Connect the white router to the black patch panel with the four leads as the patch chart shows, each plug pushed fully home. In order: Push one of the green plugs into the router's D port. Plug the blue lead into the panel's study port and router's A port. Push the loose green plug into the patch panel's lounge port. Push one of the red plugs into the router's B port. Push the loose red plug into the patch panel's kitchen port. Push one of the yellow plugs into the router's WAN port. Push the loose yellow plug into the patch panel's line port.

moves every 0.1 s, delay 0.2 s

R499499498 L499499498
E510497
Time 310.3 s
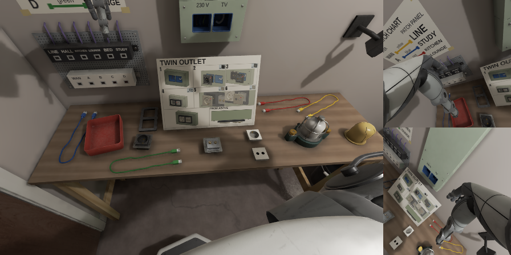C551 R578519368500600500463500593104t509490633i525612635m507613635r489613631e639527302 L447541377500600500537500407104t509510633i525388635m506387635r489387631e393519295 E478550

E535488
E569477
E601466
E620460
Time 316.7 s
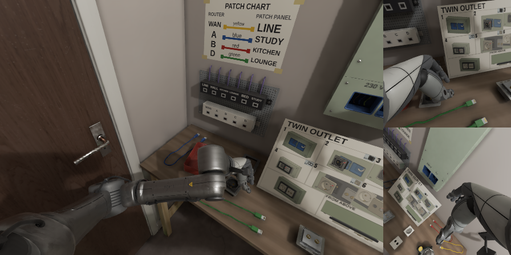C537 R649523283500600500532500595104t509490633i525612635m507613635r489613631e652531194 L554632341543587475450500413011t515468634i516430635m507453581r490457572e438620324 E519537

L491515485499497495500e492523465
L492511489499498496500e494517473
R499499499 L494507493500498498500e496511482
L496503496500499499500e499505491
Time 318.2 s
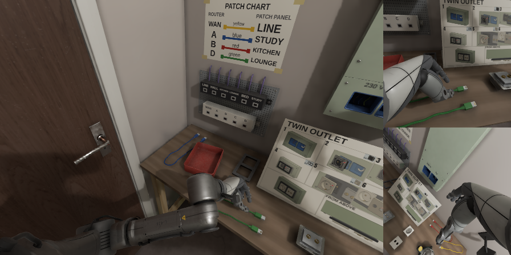C537 R649523283500600500532500595104t509490633i525612635m507613635r489613631e652531194 L553643331553581475454503411011t515468634i516430635m507453581r490457572e435637300 E519537

L511512494
L505512496500500499500
L502509498
L501506499
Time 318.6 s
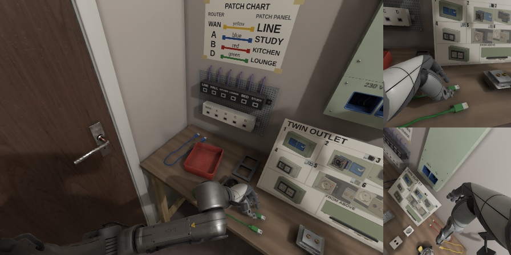C537 R649523283500600500532500595104t509490633i525612635m507613635r489613631e652531194 L560649328555579474452504412011t515468634i516430635m507453581r490457572e439640296 E519537

hold
L499502499
Lt500501501
hold
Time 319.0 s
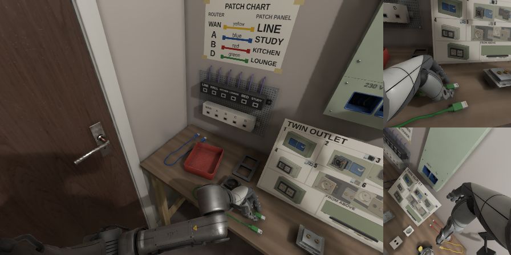C537 R649523283500600500532500595104t509490633i525612635m507613635r489613631e652531194 L561651328556579473452504412010t516468634i516430635m507453581r490457572e440640295 E519537

Lt500500501i500501500
Lt500497500i500505500
Lt501496500
Lt501495500i501505500
Lt501495500i501505500
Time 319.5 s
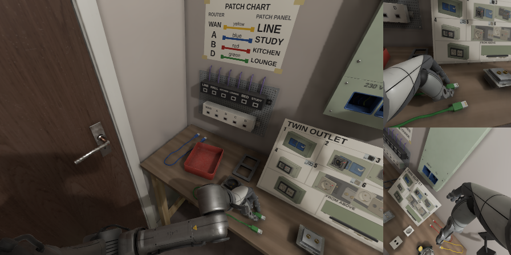C537 R649523284500600500532500595104t509490633i525612635m507613635r489613631e652531195 L561651328555579473452504412008t516467634i517433636m507453580r490457572e440640295 E519537

Lt501495500i501505500
Lt500499500i500501500
L499502500t501486495i502513495m500500498r500500498
Lt503473489i505526488m500500496r500500497
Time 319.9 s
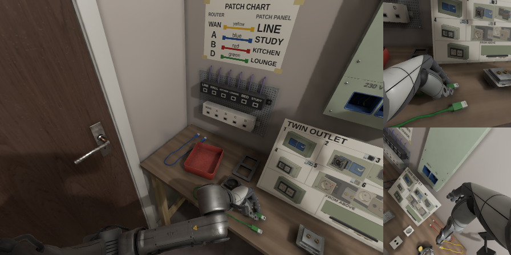C537 R649523284500600500532500595104t509490633i525612635m507613635r489613631e652531195 L561651328555579473452504412003t516465635i517437636m507453580r490457572e440640295 E519537

Lt505464483i507533482r500500497
Lt504465483i507532482m500500497r500500497
Lt504465483i507533482m500500497r500500497
Lt504465484m500500497r500500497
Lt504465484m500500497r500500497
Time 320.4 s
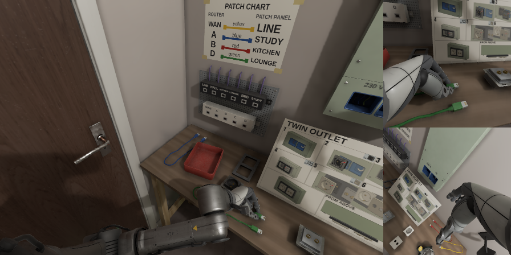C537 R649523284500600500532500595104t509490633i525612635m507613635r489613631e652531195 L561651328555579473452504412000t516462634i517439635m507452577r490457568e439640295 E519537

Lt504465484m500500497r500500497
Lt504465484m500500497r500499497
L499498500t504465484m500500497r500499497
L499494500t504465484m500500497
L499488500t503468486i506530485m500500497r499499498
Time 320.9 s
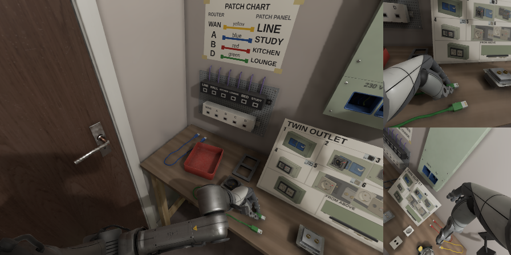C537 R649523284500600500532500595104t509490633i525612635m507613635r489613631e652531194 L561651328556579473452504412000t516462634i517439635m507452572r490456563e439640295 E519537

L498482499t502476491i504523490m500500497
L498476499t501484495i503515494m500499498r499499499e503494513
L499473500t501484495i502516494r500498499e505493515
L499473504500497500500t501484495e508494512
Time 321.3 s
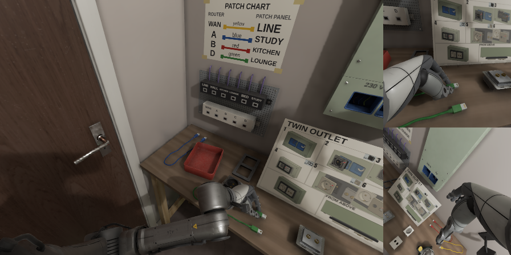C537 R649523283500600500532500595104t509490633i525612635m507613635r489613631e652531194 L561648328555579473452504412001t516462634i518439635m507452568r489455561e440640296 E519537

L498474510500494500500t501483494
L496476518500488500500t501483494
L495479526500482500500t501483494
L493482535500476500500t502481494i503518493
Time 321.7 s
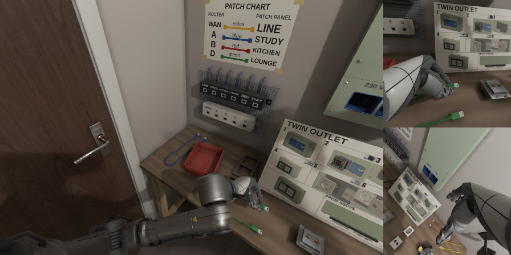C537 R649523283500600500532500595104t509490633i525612635m507613635r489613631e652531194 L561637330557579476456504410002t516463634i518438635m507451567r489453560e443638301 E519537

L493484542500472500500t502478492i503521491e524496507
L493485545500470500500t503474490i504525489e522489519
L493485546500469501500t503471488i505528487e520481530
L493485546500468501500t503468485i506531484e520475535
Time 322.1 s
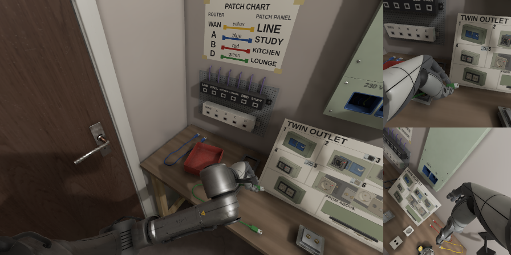C537 R649523283500600500532500595104t509490633i525612635m507613635r489613631e652531194 L559630344561579493485503401002t516463634i517438635m507451567r489453560e451638301 E519537

L494484547501468500500t504465483i507533481e522471537
L494484547501469500500t504465483e527472531
L495484547500469500500t504466484e535475522
L495484546500469501500t504466484e542476515
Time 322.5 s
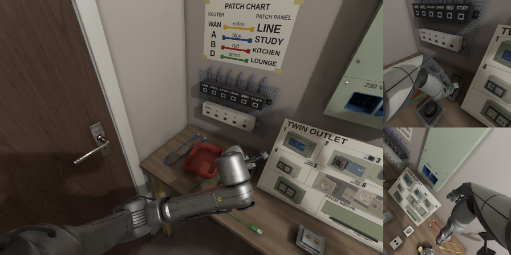C537 R649523283500600500532500595104t509490633i525612635m507613635r489613631e652531194 L556624364558579519528503404001t517462634i518439635m507451567r489453560e459629314 E519537

L495485545500469501500t504466484i507533482e543475512
L497486543501472501500t504465483e541473511
L499489539501477500500t504465483e536472511
L502492532500484500500t504465484
